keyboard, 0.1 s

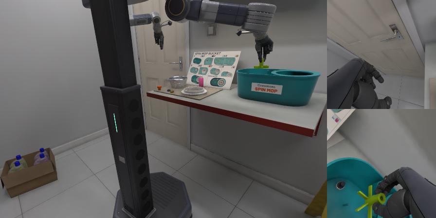R 564 116 1035, 12 99 -11, 68 0 73, 15, tips 15 29 124, 24 59 126, 7 59 125, -10 42 56, -22 42 51. L -16 20 1505, 0 100 0, -13 0 -99, 20, tips 15 -23 124, 15 -71 125, 6 -43 74, -10 -40 66, -21 -39 60. Base. Camera 1203, -2 35 94, 100 6 0

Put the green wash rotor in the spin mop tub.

R> d1 f17 w1 i1 j1 x14
